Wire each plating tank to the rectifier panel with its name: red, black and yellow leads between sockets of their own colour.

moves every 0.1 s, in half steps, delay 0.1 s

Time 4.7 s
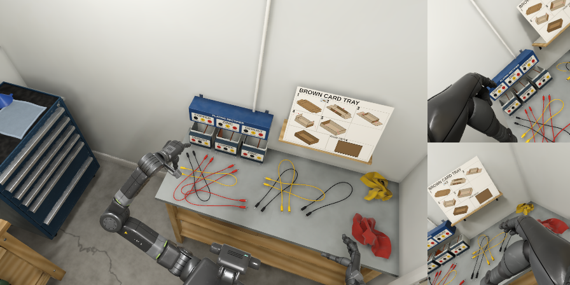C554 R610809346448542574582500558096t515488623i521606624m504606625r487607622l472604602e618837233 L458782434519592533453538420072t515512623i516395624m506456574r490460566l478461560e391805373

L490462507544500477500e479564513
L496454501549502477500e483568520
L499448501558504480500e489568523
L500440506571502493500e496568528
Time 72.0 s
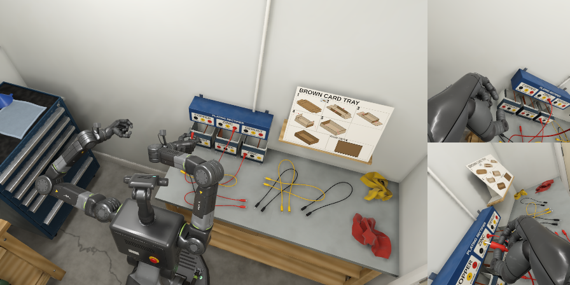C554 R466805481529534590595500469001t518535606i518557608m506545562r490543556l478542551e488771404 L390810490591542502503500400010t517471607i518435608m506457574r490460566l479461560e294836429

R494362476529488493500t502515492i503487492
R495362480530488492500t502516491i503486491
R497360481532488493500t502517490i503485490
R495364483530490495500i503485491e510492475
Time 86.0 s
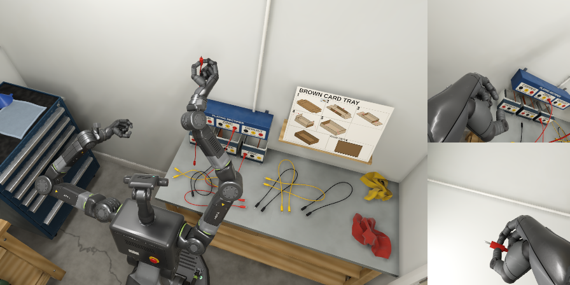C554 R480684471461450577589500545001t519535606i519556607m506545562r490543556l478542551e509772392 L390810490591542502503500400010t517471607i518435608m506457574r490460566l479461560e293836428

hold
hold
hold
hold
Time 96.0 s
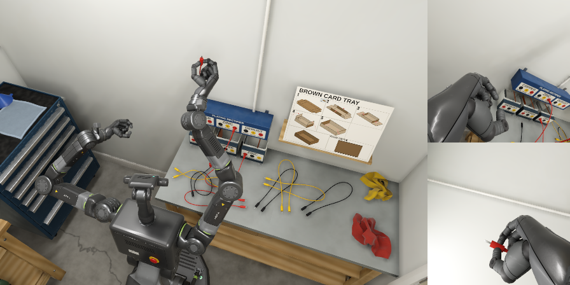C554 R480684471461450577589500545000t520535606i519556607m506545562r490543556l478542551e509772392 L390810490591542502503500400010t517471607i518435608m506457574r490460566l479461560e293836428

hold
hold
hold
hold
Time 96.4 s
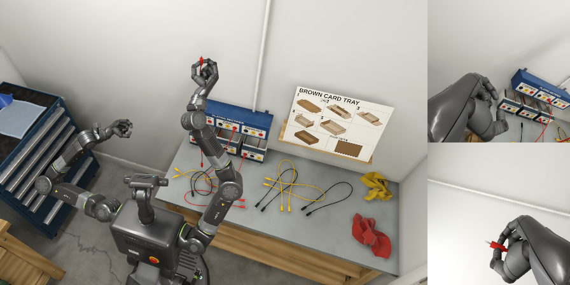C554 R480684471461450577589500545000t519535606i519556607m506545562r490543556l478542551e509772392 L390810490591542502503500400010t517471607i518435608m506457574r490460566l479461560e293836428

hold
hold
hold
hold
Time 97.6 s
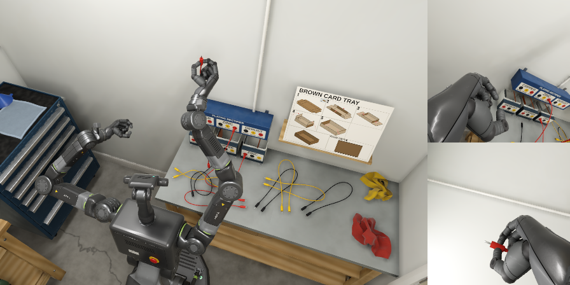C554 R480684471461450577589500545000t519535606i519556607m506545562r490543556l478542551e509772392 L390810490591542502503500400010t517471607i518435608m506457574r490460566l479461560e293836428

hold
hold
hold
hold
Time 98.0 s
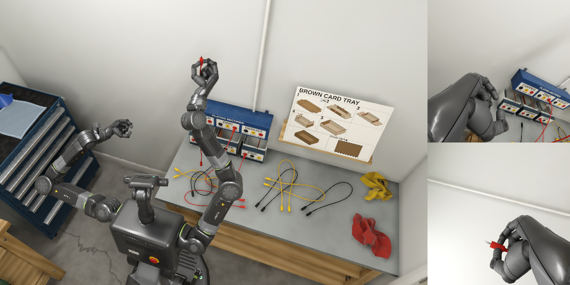C554 R480684471461450577589500545000t519535606i519556607m506545562r490543556l478542551e509772392 L390810490591542502503500400010t517471607i518435608m506457574r490460566l479461560e293836428

hold
hold
hold
hold
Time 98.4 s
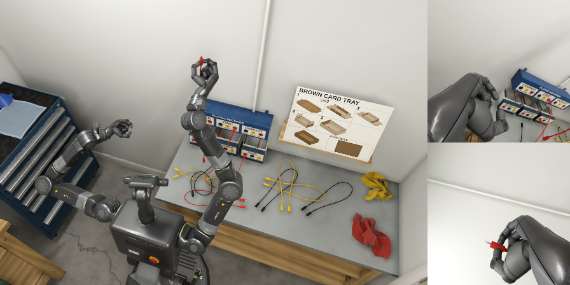C554 R480684471461450577589500545000t519535606i519556607m506545562r490543556l478542551e509772392 L390810490591542502503500400010t517471607i518435608m506457574r490460566l479461560e293836428

hold
hold
hold
hold
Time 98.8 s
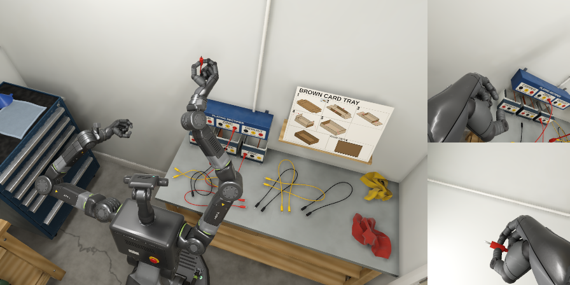C554 R480684471461450577589500545000t519535606i519556607m506545562r490543556l478542551e509772392 L390810490591542502503500400010t517471607i518435608m506457574r490460566l479461560e293836428

hold
hold
hold
hold
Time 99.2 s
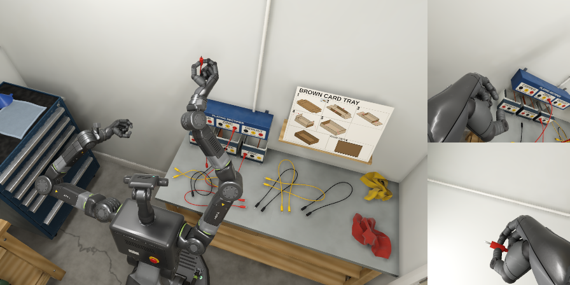C554 R480684471461450577589500545000t519535606i519556607m506545562r490543556l478542551e509772392 L390810490591542502503500400010t517471607i518435608m506457574r490460566l479461560e293836428

hold
hold
hold
hold
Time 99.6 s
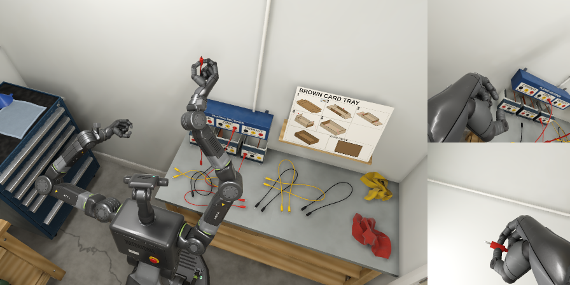C554 R480684471461450577589500545000t519535606i519556607m506545562r490543556l478542551e509772392 L390810490591542502503500400010t517471607i518435608m506457574r490460566l479461560e293836428

hold
hold
hold
hold
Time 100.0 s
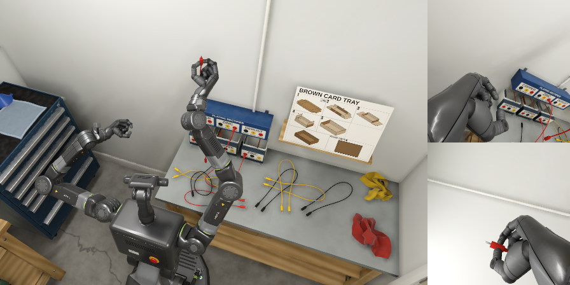C554 R480684471461450577589500545000t519535606i519556607m506545562r490543556l478542551e509772392 L390810490591542502503500400010t517471607i518435608m506457574r490460566l479461560e293836428

hold
hold
hold
hold
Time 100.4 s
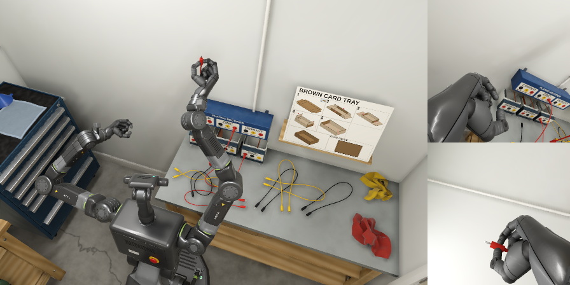C554 R480684471461450577589500545000t519535606i519556607m506545562r490543556l478542551e509772392 L390810490591542502503500400010t517471607i518435608m506457574r490460566l479461560e293836428

hold
hold
hold
hold
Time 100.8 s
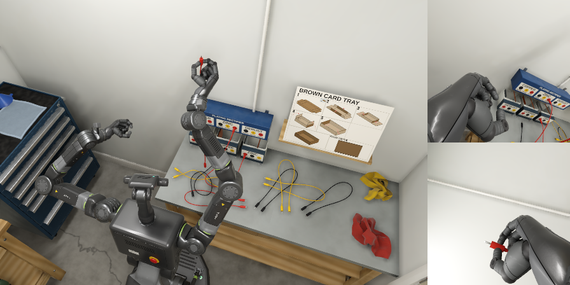C554 R480684471461450577589500545000t519535606i519556607m506545562r490543556l478542551e509772392 L390810490591542502503500400010t517471607i518435608m506457574r490460566l479461560e293836428

hold
hold
hold
hold
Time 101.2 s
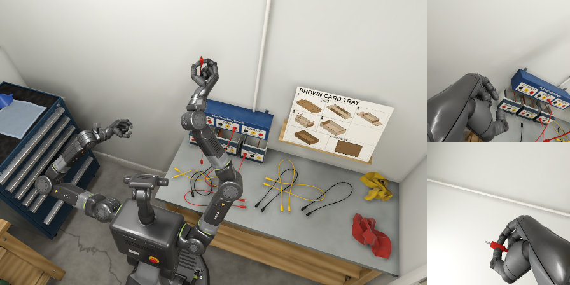C554 R480684471461450577589500545000t519535606i519556607m506545562r490543556l478542551e509772392 L390810490591542502503500400010t517471607i518435608m506457574r490460566l479461560e293836428

hold
hold
hold
hold
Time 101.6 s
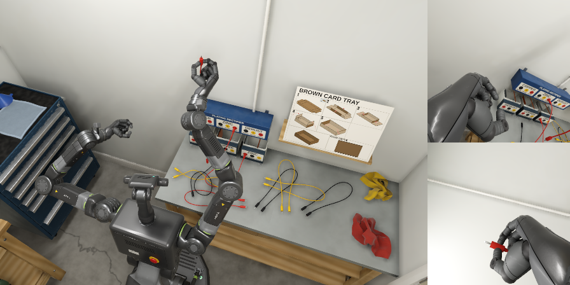C554 R480684471461450577589500545000t519535606i519556607m506545562r490543556l478542551e509772392 L390810490591542502503500400010t517471607i518435608m506457574r490460566l479461560e293836428

hold
hold
hold
hold
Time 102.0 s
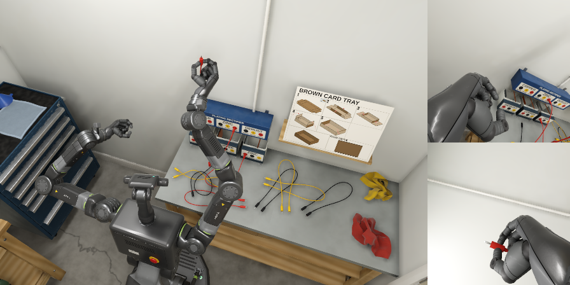C554 R480684471461450577589500545000t519535606i519556607m506545562r490543556l478542551e509772392 L390810490591542502503500400010t517471607i518435608m506457574r490460566l479461560e293836428

hold
hold
hold
hold
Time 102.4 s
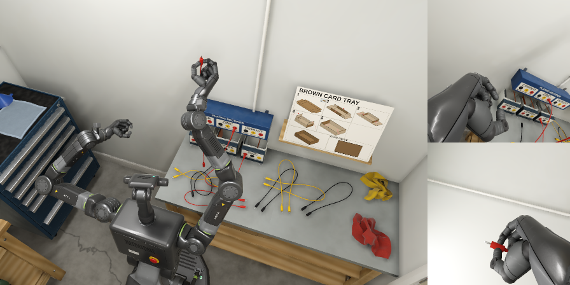C554 R480684471461450577589500545000t519535606i519556607m506545562r490543556l478542551e509772392 L390810490591542502503500400010t517471607i518435608m506457574r490460566l479461560e293836428

hold
hold
hold
hold
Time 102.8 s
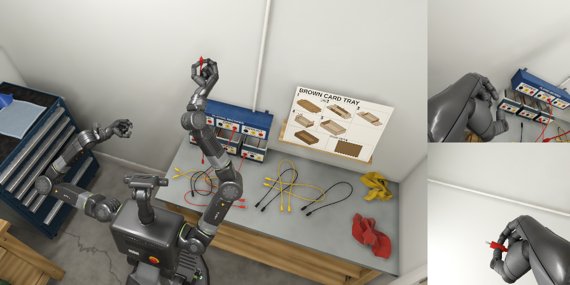C554 R480684471461450577589500545000t519535606i519556607m506545562r490543556l478542551e509772392 L390810490591542502503500400010t517471607i518435608m506457574r490460566l479461560e293836428

hold
hold
hold
hold
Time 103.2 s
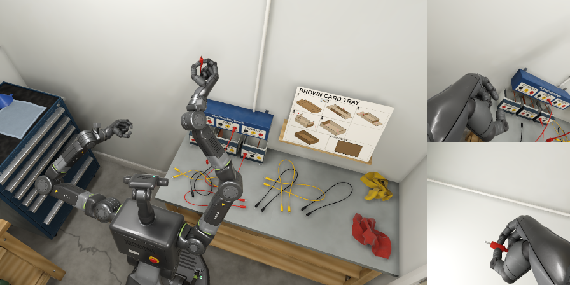C554 R480684471461450577589500545000t519535606i519556607m506545562r490543556l478542551e509772392 L390810490591542502503500400010t517471607i518435608m506457574r490460566l479461560e293836428

hold
hold
hold
hold
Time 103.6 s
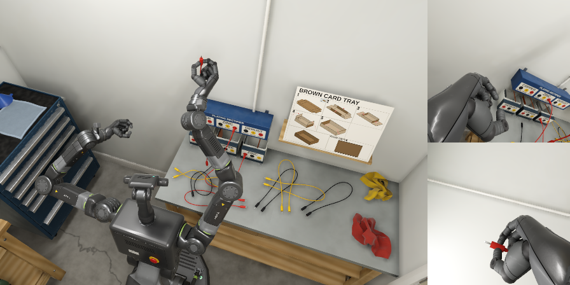C554 R480684471461450577589500545000t519535606i519556607m506545562r490543556l478542551e509772392 L390810490591542502503500400010t517471607i518435608m506457574r490460566l479461560e293836428

hold
hold
hold
hold
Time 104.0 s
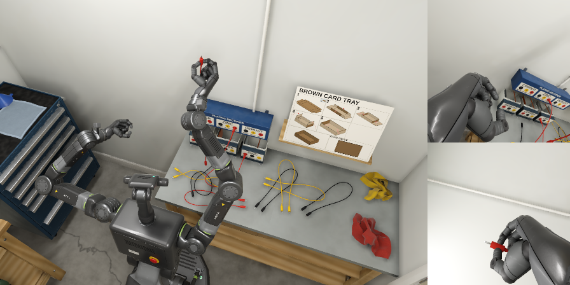C554 R480684471461450577589500545000t519535606i519556607m506545562r490543556l478542551e509772392 L390810490591542502503500400010t517471607i518435608m506457574r490460566l479461560e293836428

hold
R517508495496498498500
R533518492490498495500
R557530489484496491500
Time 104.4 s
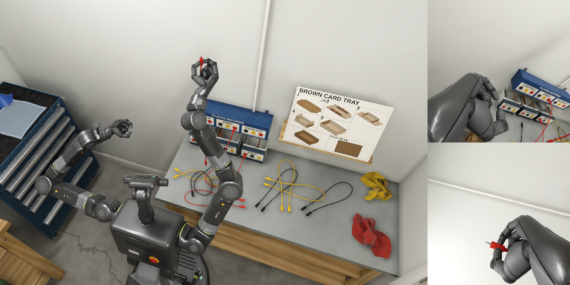C554 R481685471461451578589500545000t519535606i519556607m506545562r490543556l478542551e510773392 L390810490591542502503500400010t517471607i518435608m506457574r490460566l479461560e293836428

R573538486478494487500
R584546483475492487500t500514493i503485490
R584548483474492486500t500512494i503487491
R586550485475494485500t500510495i502489493
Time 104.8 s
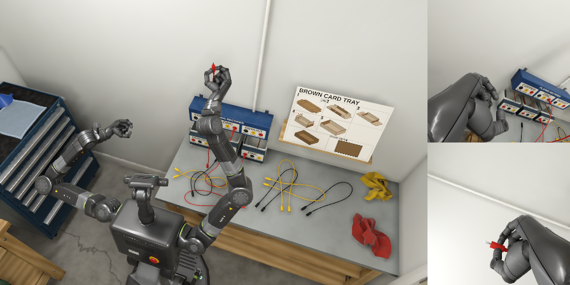C554 R493693469455464582588500548000t518535606i519556607m506545562r490543556l478542551e520777388 L390810490591542502503500400010t517471607i518435608m506457574r490460566l479461560e294836428

R586550485474494483500t501509496i502490494
R586550485474494483500t500507497i501492495
R587548483473492484500i500491495
R586550485474492483500t501507497i500492495
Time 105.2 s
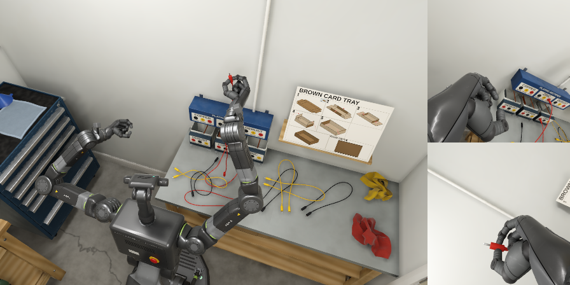C554 R509703466449484584585500552001t517535607i520556607m506545562r490543556l478542551e529783384 L390810490591542502503500400010t517471607i518435608m506457574r490460566l479461560e293836428

R584548483474494483500
R584548483476494482500
R584548483474494483500
R581548486477494483500t502508496
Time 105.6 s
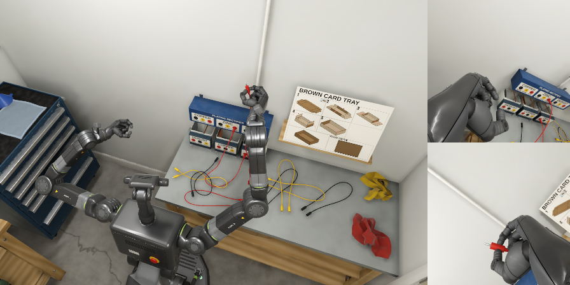C554 R525714463444504583583500556002t517534607i519556607m506545562r490543556l478542551e533787381 L390809490591542502503500400010t517471607i518435608m506457574r490460566l479461560e293836428

R576544486478494485500t502509495
R562536488482494486500
R543524491486496491500t501508496i501493496
R523512496492498494500
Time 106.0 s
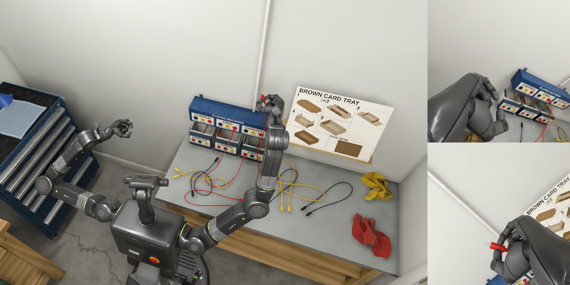C554 R540724460442522578580500559002t518534607i519556607m506545562r490543556l478542551e534787381 L390809490591542502503500400010t517471607i518435608m506457574r490460566l479461560e293836428

hold
hold
hold
hold
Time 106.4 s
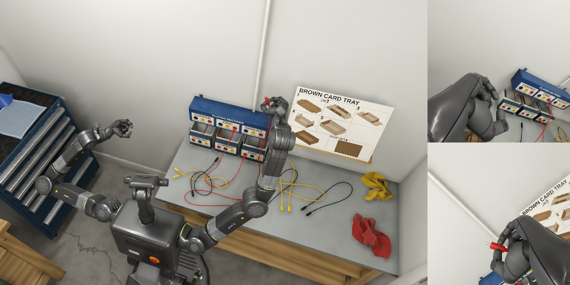C554 R543725460442526577580500560002t517534607i519556607m506545562r490543556l478542551e533786381 L390809490591542502503500400010t517471607i518435608m506457574r490460566l479461560e293836428

hold
hold
R499498499
hold
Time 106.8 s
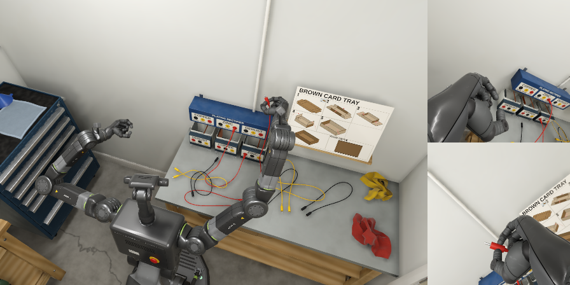C554 R543725460442526577580500560002t517534607i519556607m506545562r490543556l478542551e533786381 L390809490591542502503500400010t517471607i518435608m506457574r490460566l479461560e293836428

R499498499
hold
hold
hold
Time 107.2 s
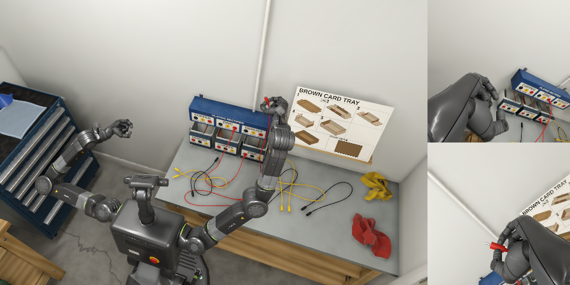C554 R543725460442526577580500560002t517534607i519556607m506545562r490543556l478542551e533786381 L390809490591542502503500400010t517471607i518435608m506457574r490460566l479461560e293836428

hold
hold
hold
Rt502508496
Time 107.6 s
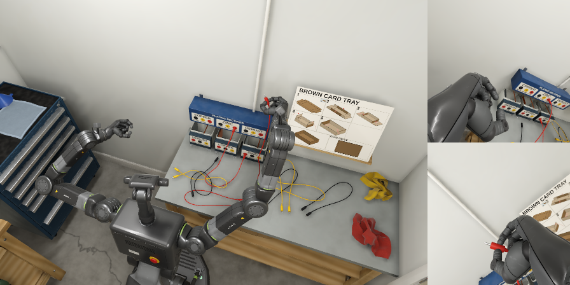C554 R543725460442526577580500560002t517534607i519556607m506545562r490543556l478542551e533786381 L390809490591542502503500400010t517471607i518435608m506457574r490460566l479461560e293836428

hold
hold
hold
hold
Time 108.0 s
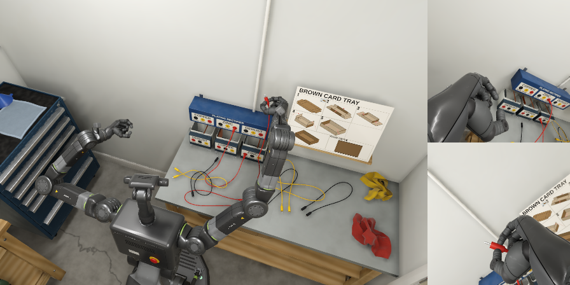C554 R543725460442526577580500560002t518534607i519556607m506545562r490543556l478542551e533786381 L390809490591542502503500400010t517471607i518435608m506457574r490460566l479461560e293836428

hold
R490508495499502499500
R481520490499504499500
R464540484496506498500
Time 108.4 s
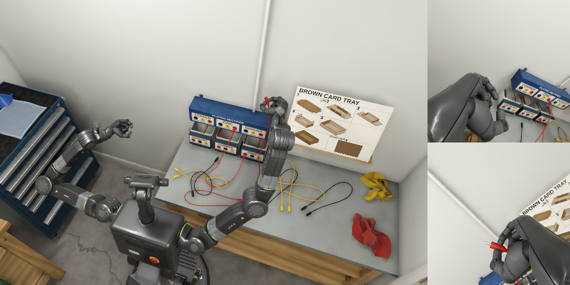C554 R542726460442526577580500560002t518534607i519556607m506545562r490543556l478542551e533786381 L390809490591542502503500400010t517471607i518435608m506457574r490460566l479461560e293836428

R452554476493508495500
R438572473490510495500t501510495
R427582469489512494500t502511494i502491495
R420588467489512494500t502513493i502490494e531538454
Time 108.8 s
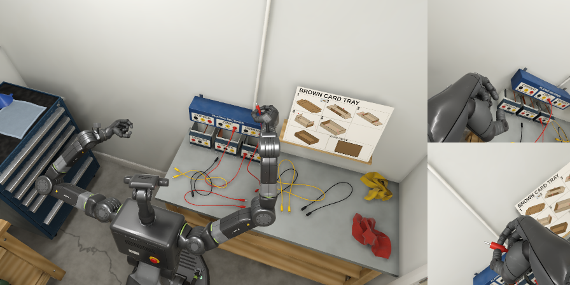C554 R534736456447530579583500555002t518534607i519556607m506545562r490543556l478542551e542795375 L390809489591542502503500400010t517471607i518435608m506457574r490460566l479461560e293836428

R418588466489512494500t502514492i502488493
R420588467489512494500t502516491i503487492
R419590470486512494500t502517491i503485491
R422592476486510494500i501485490
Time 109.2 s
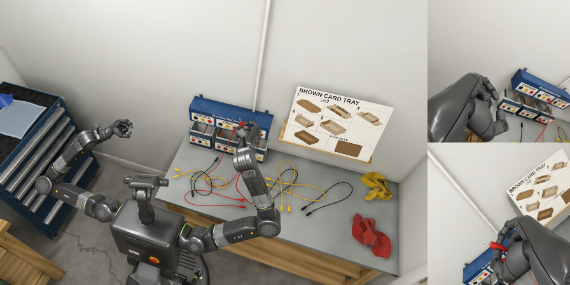C554 R518754450456537582588501547001t519535606i521556607m506545562r490543556l478542551e547802367 L390809489591542502503500400010t517471607i518435608m506457574r490460566l479461560e293836428

R423594480485508495500i503485491
R424600487485508495500
R428602495485506495500e495492507
R429604502485506495500
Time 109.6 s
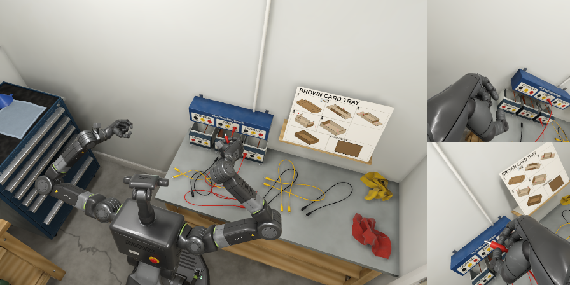C554 R503773446463546581591501540000t519535606i519557607m506545562r490543556l478542551e548803366 L390809489591542502503500400010t517471607i518435608m506457574r490460566l479461560e293836428

R433606506483504496500
R435612515482502495500
R439612522482500495500e483484544
R440614529482498495500t502515492i502486492
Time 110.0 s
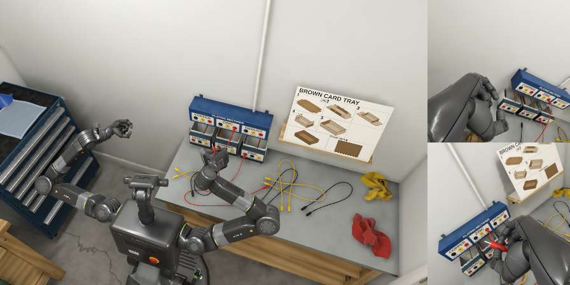C554 R490794447468555577593502537000t519535606i519557608m506545562r490543556l478542551e546801371 L390809489591542502503500400010t517471607i518435608m506457574r490460566l479461560e293836428

R444614534482496495500t502512493i502488493
R448616541482496495500t502511494i502489494
R452616546482494495500t501507496i501493496e473500581
R455614551482496495500e468504585
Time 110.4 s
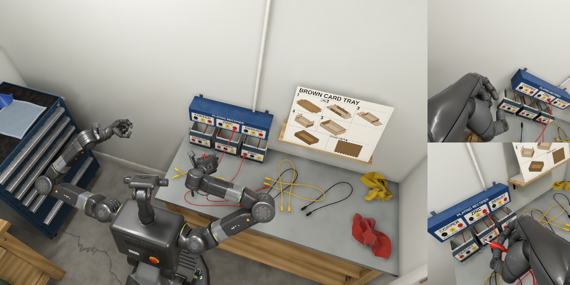C554 R479818453469565569592503538001t519535606i520557608m506545562r490543556l478542551e542799383 L390809489591542502503500400010t517471607i518435608m506457574r490460566l479461560e294836428

R457616554482496495500t501510495i497490494e463512590
R463616560482500495500t501511494e459522596
R468612566483502496500t501513493i502489493e455530594
R473610572483506496500t502515492i503487492e448534592
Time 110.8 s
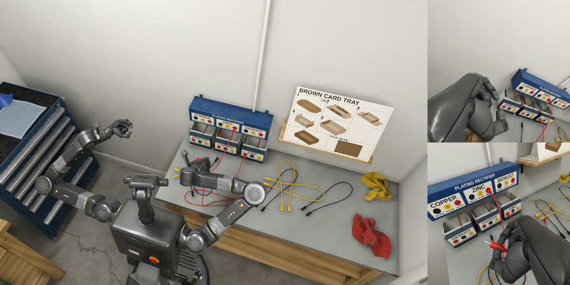C554 R471841464470574560592505540001t519535606i519556608m506545562r490543556l478542551e535801401 L390810490591542502503500400010t517471607i518435608m506457574r490460566l479461560e294836428

R480606577485510495500t502516491i503486491
R490600587485518495500t502517491i503485491
R499594595486524496500
R511584603487530498500i503485490
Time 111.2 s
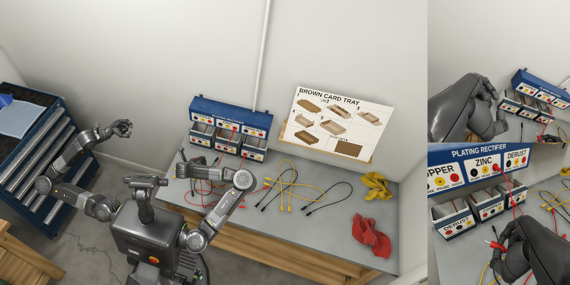C554 R466862479476582553594506533000t519535606i519557608m506545562r490543556l478542551e525808418 L390810490591542502503500400010t517471607i518435608m506457574r490460566l479461560e293835428

R523574603490534498500
R531562601492538500500
R539556594492540500500
R548552583492540500500
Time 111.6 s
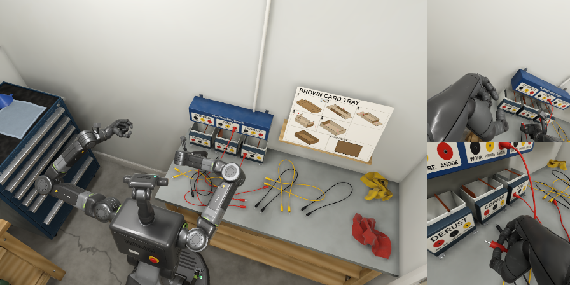C554 R470878499488586550599507511000t520536606i519557608m506545562r490543556l478542551e513818431 L390810490591542502503500400010t517471607i518435608m506457574r490460566l479461560e293835428

R554544567492538500500
R561534542494534500500
R566522516496530501500
R567514494496524501500t501514492i503486491
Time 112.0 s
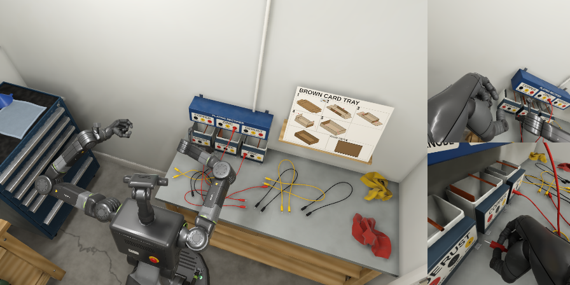C554 R480888513501589545599506486000t519536606i519557608m506545562r490543556l478542551e504827437 L390810490591542502503500400010t517471607i518435608m506457574r490460566l479461560e293835428

R562510485496520501500t501510495i502490494
R550506484497516500500t500507497i501493496
R537504488499512501500
R522500491499508501500
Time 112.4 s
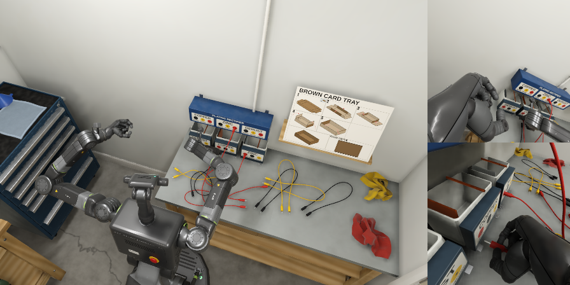C554 R491891511507590543596506472001t519535606i519557608m506545562r490543556l478542551e508829436 L390810490591542502503500400010t517471607i518435608m506457574r490460566l479461560e293835428

hold
hold
hold
R504500504500496500500
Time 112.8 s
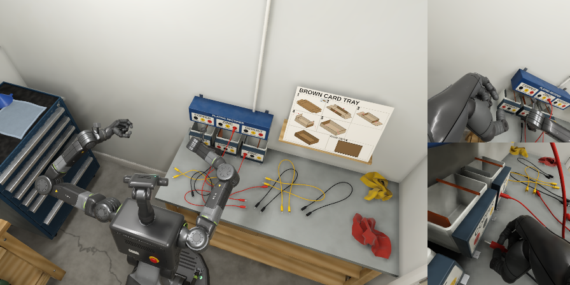C554 R494892510508591542595507468001t519535607i518557608m506545562r490543556l478542551e509830436 L390810490591542502503500400010t517471607i518435608m506457574r490460566l479461560e293835428

R508502509499494501500
R509504510496494501500
R509502510497494500500
R505500512499496501500
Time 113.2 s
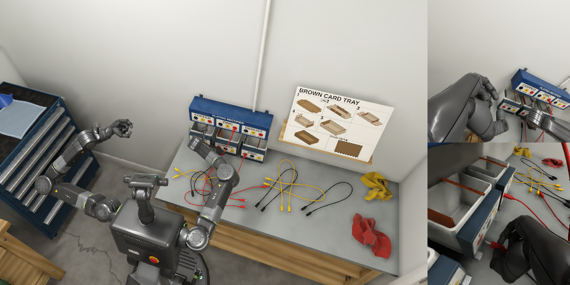C554 R495892512506591540596507471001t519535607i518557608m506545562r490543556l478542551e509830436 L390810490591542502503500400010t517471607i518435608m506457574r490460566l479461560e293835428

R505498512
R504496510
R505496509
hold
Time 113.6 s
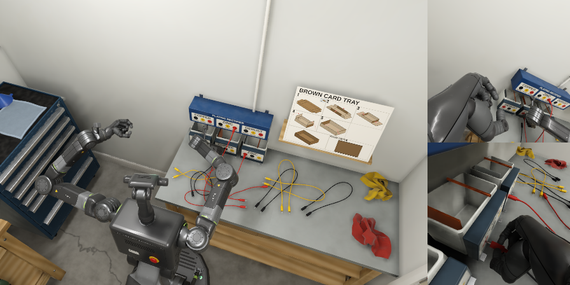C554 R496893515505592540596507473001t519535607i518557608m506545562r490543556l478542551e508831436 L390810490591542502503500400010t517471607i518435608m506457574r490460566l479461560e293835428

hold
Rt501509495i502491494
Rt501511494i502489493
Rt502513493i503488493
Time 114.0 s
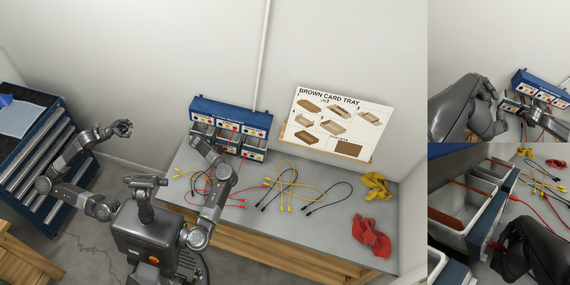C554 R496892515505592540596507472001t519535606i519557607m506545562r490543556l478542551e507831437 L390810490591542502503500400010t517471607i518435608m506457574r490460566l479461560e293835428

Rt502519489i504483489
R500496500t503523485i505479485
R501496501
R503496503i505478484
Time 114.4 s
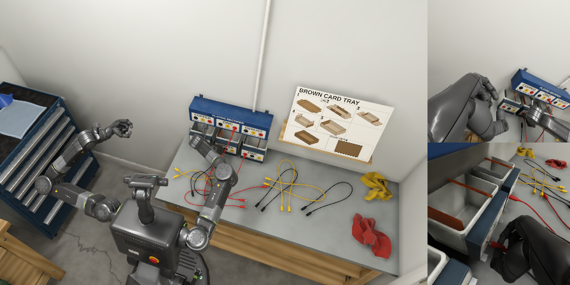C554 R496892515505592540596507472000t519536606i518557608m506545562r490543556l478542551e507831437 L390810490591542502503500400010t517471607i518435608m506457574r490460566l479461560e293835428

R503496506
R505496509
R505496512
R506496516
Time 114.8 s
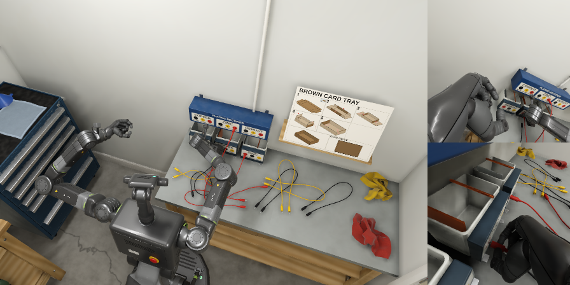C554 R496892516505592540596507472000t518536606i518557608m506545562r490543556l478542551e506831437 L390810490591542502503500400010t517471607i518435608m506457574r490460566l479461560e293835428

R509496519
R509496519
R508498517
R509498519
